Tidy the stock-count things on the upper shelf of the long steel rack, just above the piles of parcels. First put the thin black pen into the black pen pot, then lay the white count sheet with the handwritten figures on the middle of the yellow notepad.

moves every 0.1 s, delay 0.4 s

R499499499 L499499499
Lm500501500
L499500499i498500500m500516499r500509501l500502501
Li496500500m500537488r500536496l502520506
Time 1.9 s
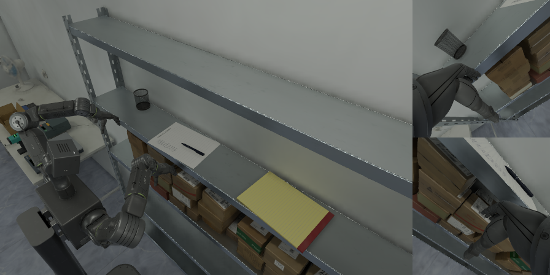C540 R450733457500600500567500574081t513490603i518589604m503590605r489590602l476588586e437687364 L372714528500600500433500426081t513510603i518411604m503410605r489410602l476412586e282685505

R499500499 Li496500500m501548468r502554473l505545497
Li497500500m502537463r502546457l506552474
Lm502517472r502522461l504535460
Lr501504479
Lm500502494l500501486
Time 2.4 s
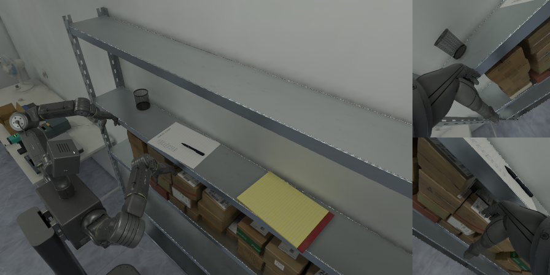C540 R450733457500600500567500574081t513490603i518589604m503590605r489590602l476588586e436687364 L372714528500600500433500426069t513510603i514411604m504446594r489444598l478432591e282685505

Lm500500496r500500498l501500498
Lr500500496l500500498e500497496
Lr500499497e500493489
Lt500498500i500501500m500500499r500500498l500499498e500490484
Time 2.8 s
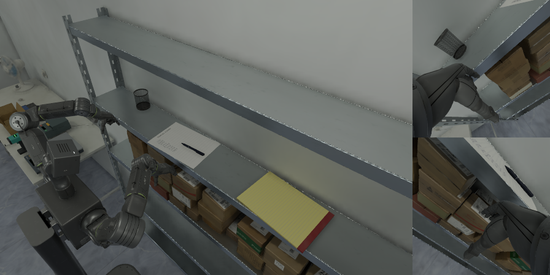C540 R450733457500600500567500574081t513490603i518589604m503590605r489590602l476588586e436687364 L372714528500600500433500426061t513511603i513411604m505463566r492467559l482468552e282685505

L499498498501502497500t500493501i500507501
L498498497501505493500t500490499i499511496
L497498497501508488500t500488494i500515489
L495498498501510484500t500486487i500513487
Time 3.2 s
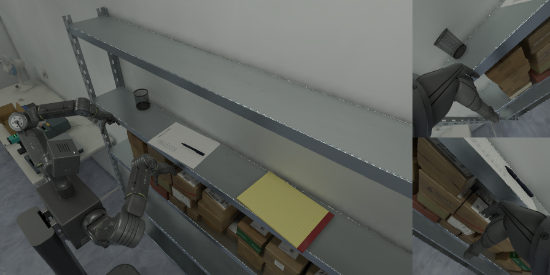C540 R450733457500600500567500574081t513490603i518589604m503590605r489590602l476588586e437687364 L372714528500600500433500426060t513510603i513412604m505463563r492466556l482468551e282684502

L495498498501511481500t500489488i501510491
L495497497501512480500t500490491i501510496
L496497496501513480500t500491497i500506499
L497497495502513480500t500496499i500505500
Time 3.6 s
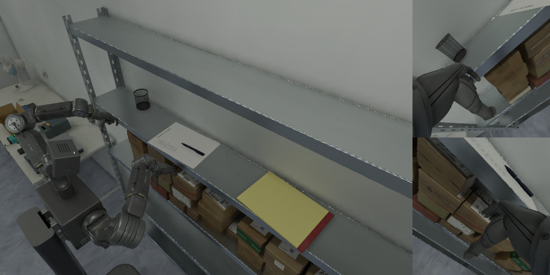C540 R450733457500600500567500574081t513490603i518589604m503590605r489590602l476588586e437687364 L372713527511599500428509432037t513496599i513429595m505463562r492467556l482467550e276688503

L497498496502513480500t500496500
L497498496501513481500i500502500
L496498496501513481500e487549517
L496498496501512481500t500501500e491551517
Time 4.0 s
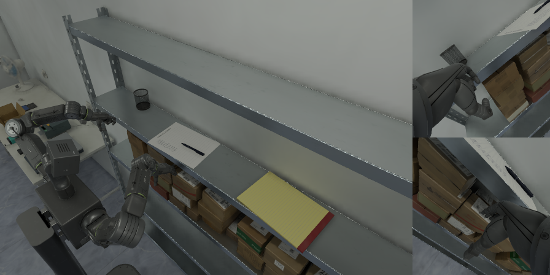C540 R449733457500600500567500574081t513490603i518589604m503590605r489590602l476588586e437687364 L371712527534594499423527443022t513485591i514437592m505463562r492467556l482467550e267702510

L497498496501512480500t501497499i501505498m500500499r500500499l500500499e495555518
L497499496501513480500t501499500i500500499m500501500
L498499497502513480500i500499500m500500501
L498499497502513481500m500500501
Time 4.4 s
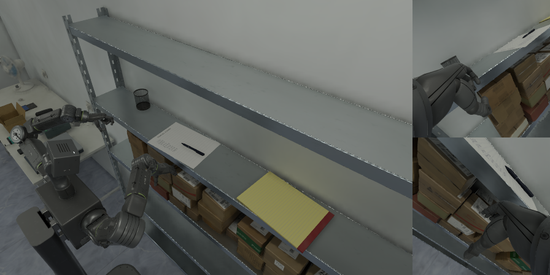C540 R450733457500600500567500574081t513490603i518589604m503590605r489590602l476588586e437688364 L371711526554584493423546455019t513483591i514439592m505463562r492467556l482467550e262719516

L498499497501512481500l500500501
L498499496501512481500
L498499496501513480500
L498499496502513480500
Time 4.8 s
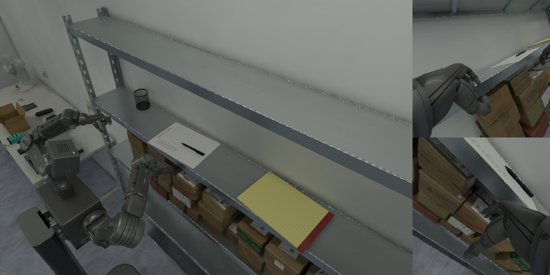C540 R449733457500600500567500574081t513490603i518589604m503590605r489590602l476588586e437688364 L371711525571569485430564467018t514482591i514440591m505464563r492467555l482467549e263739522

L501498496501512482500
L507497494500510485500
L519494490498506492500
L531492484496501499500
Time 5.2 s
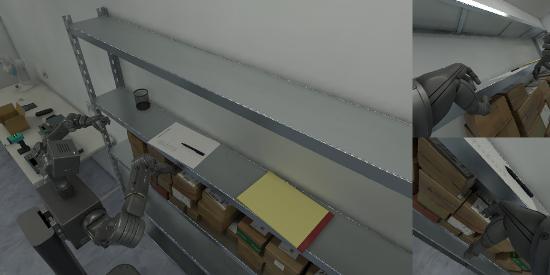C540 R449733457500600500567500574081t513490603i518589604m503590605r489590602l476588586e436688364 L371710524582551474443579478018t514482591i514439591m505463563r492467555l482467550e269758526

L535492483495497504500e495444509
L532493485495495507500e507458513
L528493487495494508500
L528493489495494509500
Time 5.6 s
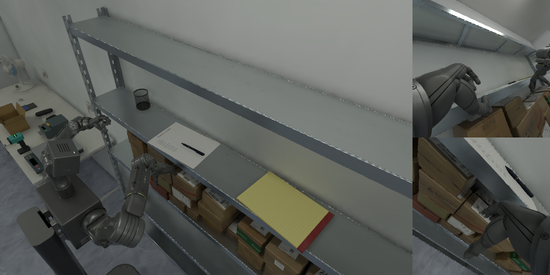C540 R449733458500600500567500574081t513490603i518589604m503590605r489590602l476588586e436688364 L377708521585541466451585481018t514482591i514439591m505463563r492467555l482467550e273760528

L536491487494492511500
L548488483493490514500
L558485477492488516500
L563484474491487517500e595461517
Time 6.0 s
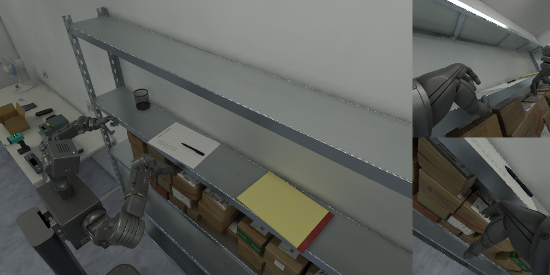C540 R449733457500600500567500574081t513490603i518589604m503590605r489590602l476588586e436688364 L387706516582547468445579474018t514482591i514439591m505463563r492467555l482467550e279749534

L564484472491487517500e589451504
L563485472491487518500e580445493
L562487473491487518500e569439483
L562490474491487518500e558433473
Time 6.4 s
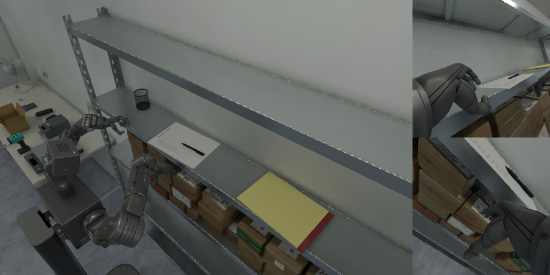C540 R450733458500600500567500574081t513490603i518589604m503590605r489590602l476588586e436687364 L405703510576558472435565461018t514482591i514439591m505463563r492467555l482467550e308742543

L562495475491487518500e549433465
L562499477491487518500e546436457
L562502477491487517500e546441449
L563505478491487517500e548449442
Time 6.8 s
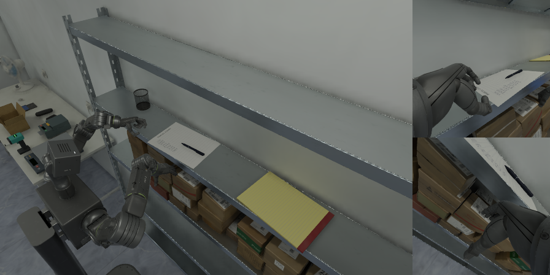C540 R450733457500600500567500574081t513490603i518589604m503590605r489590602l476588586e436687363 L427699501565571474429545446018t514482591i514439591m505463563r492467555l482467550e333722539

L563507478491487517500e552459433
L563508478491487517500e557471423
L558510483492488515500e556487424
L550514492494491511500e553504434
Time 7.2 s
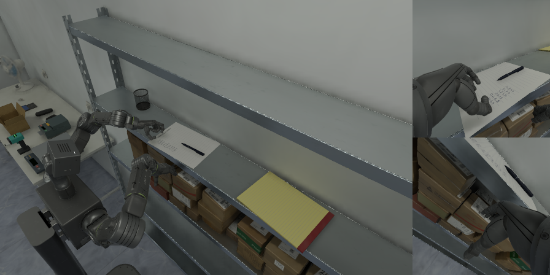C540 R450733457500600500567500574081t513490603i518589604m503590605r489590602l476588586e436687364 L448700493552582474430523432018t514482591i514439591m505463563r492467555l482467550e349702523

L537516502496494506500
L524516510
L512512512499498500500
hold
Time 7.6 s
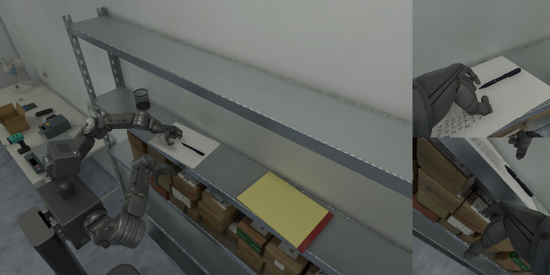C540 R450733457500600500567500574081t513490603i518589604m503590605r489590602l476588586e436687364 L469705486538588472437503423018t514482591i514439591m505463563r492467555l482467550e368695498

hold
hold
hold
hold
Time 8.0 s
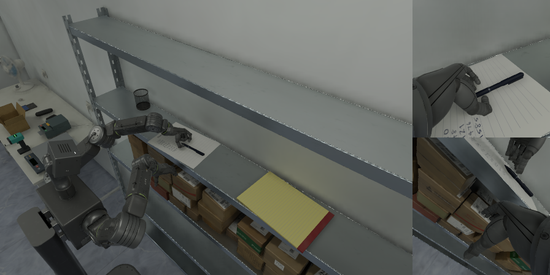C540 R450733457500600500567500574081t513490603i518589604m503590605r489590602l476588586e436687364 L476709489537588471439500421018t514482591i514439591m505463563r492467555l482467550e374700492

hold
hold
L496499501
L495499501
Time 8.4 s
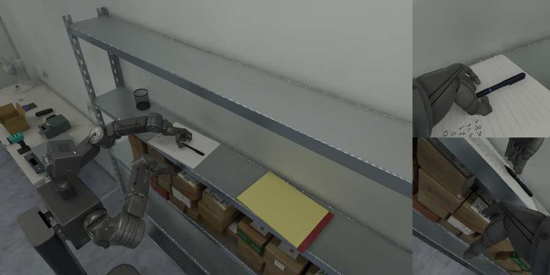C540 R450733457500600500567500574081t513490603i518589604m503590605r489590602l476588586e436687363 L476709489537588472439500421018t514482591i514439591m505463563r492467555l482467550e374700492

hold
hold
hold
hold
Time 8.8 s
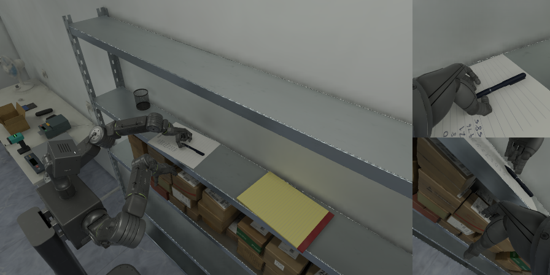C540 R450733457500600500567500574081t513490603i518589604m503590605r489590602l476588586e436687364 L476709490537588471439500421018t514482591i514439591m505463563r492467555l482467550e374700493

L498501502
L499503503
L499505503
L499505502
L499506501
L498506501
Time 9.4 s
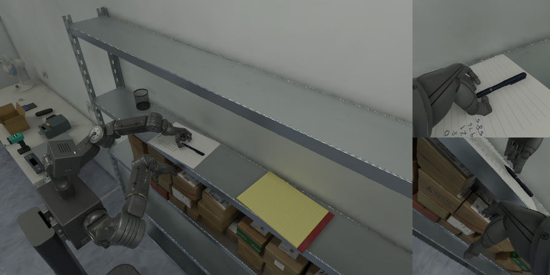C540 R450733457500600500567500574081t513490603i518589604m503590605r489590602l476588586e436687364 L476710490537588472439500421018t514482591i514439591m505463563r492467555l482467550e374700493

L498506500
L497506500
L497506500
L498499500
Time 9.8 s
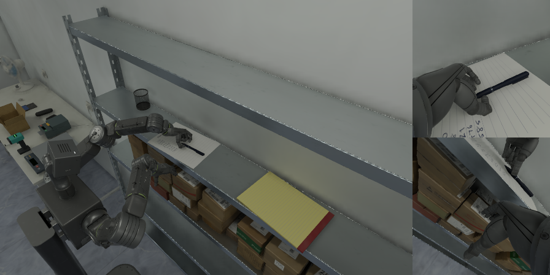C540 R450733457500600500567500574081t513490603i518589604m503590605r489590602l476588586e436687364 L476712491537588472439500421018t514482591i514439591m505463563r492467555l482467550e374700494

hold
Lt498501501
Lt498501500
hold
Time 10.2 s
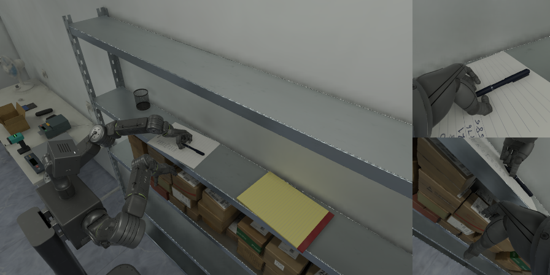C540 R450733457500600500567500574081t513490603i518589604m503590605r489590602l476588586e436687364 L476713491538588472439500421018t515482590i514439591m505463563r492467555l482467550e374701496

hold
hold
L497499500t500498500i500503500
Lt501495500i500505500
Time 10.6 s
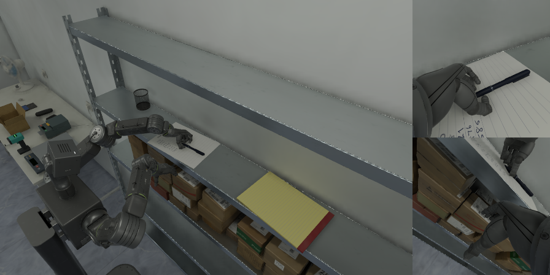C540 R450733457500600500567500574081t513490603i518589604m503590605r489590602l476588586e436687364 L476713491537588471439500421018t514482590i514439591m505463563r492467555l482467550e374701495

hold
Li501505500
Li501505500
Lt500498500
Lt500498500i500505500
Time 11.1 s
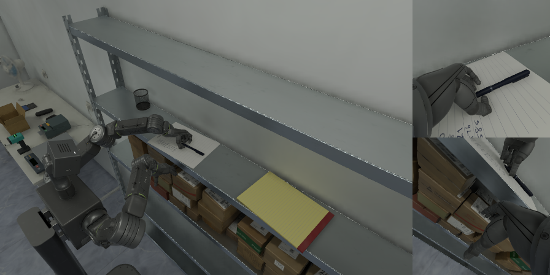C540 R450733457500600500567500574081t513490603i518589604m503590605r489590602l476588586e436687364 L476713491537588471439500421014t514480590i514442591m505463563r492467555l482467550e374701495

Lt500497500i500505500
L498499500t500497500i500505500
Lt500496500i500505500
Li500505500
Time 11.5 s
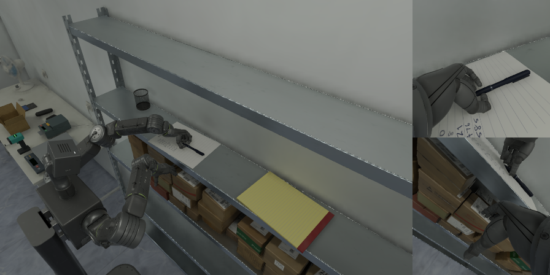C540 R450733457500600500567500574081t513490603i518589604m503590605r489590602l476588586e436687364 L476713491537588471439500421009t514477590i515447591m505463563r492467555l482467550e374701495

Lt500501500i500501500
Lt501499499i501502498m500500499l500500499
Lt501496497i501504496m500500497r500500498l501500498
L498499499t501494497i501505497
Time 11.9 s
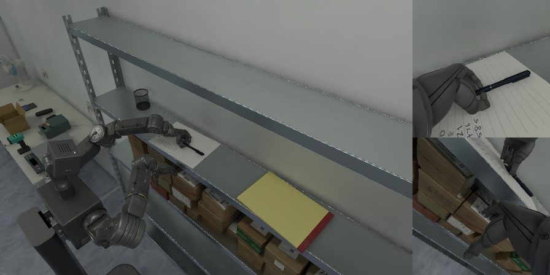C540 R450733457500600500567500574081t513490603i518589604m503590605r489590602l476588586e436687364 L476713491537588472439500421003t514473591i515453592m505463563r492467555l482467550e374701495

L498496499t501494498i501506498m500500497r500500497l501500498
L497493499m500500497l501500498
L497489500t500494498r500500498
L497486500m500500497r500500498l500500498
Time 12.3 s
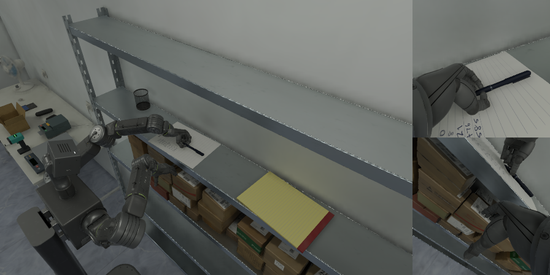C540 R450733457500600500567500574081t513490603i518589604m503590605r489590602l476588586e436687364 L476713491537588472439500421002t515473590i516454591m505463561r492467554l482467549e374701495

L498483500r500500498l500500498
L498482499
L497487500m500500498r500500498l500500498
L497493499
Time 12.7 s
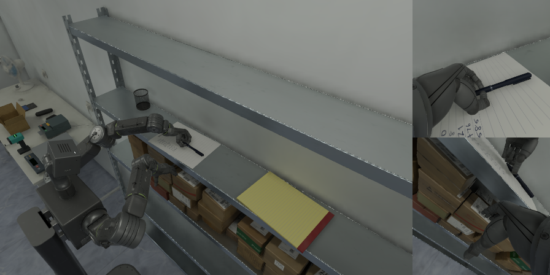C540 R450733457500600500567500574081t513490603i518589604m503590605r489590602l476588586e436687364 L476710491537588472439500421001t515473590i516454592m505463558r492467552l483467547e375700493

L497497500
Lm500499498r500499499l500499499
hold
hold
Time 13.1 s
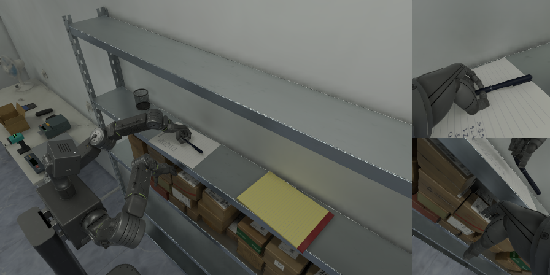C540 R450733457500600500567500574081t513490603i518589604m503590605r489590602l476588586e436687364 L476705491537588471439500421001t514473590i516454592m505463555r492467549l482467545e376700488

hold
Lt501494498r500499499l500499499
L498499499
L497499499
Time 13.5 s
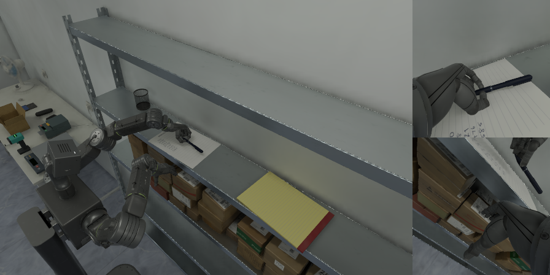C540 R450733457500600500567500574081t513490603i518589604m503590605r489590602l476588586e436687364 L476705491537588471439500421002t514473590i516454592m505462553r492466548l482466544e376700488

hold
L497499499r499499500
hold
hold
hold
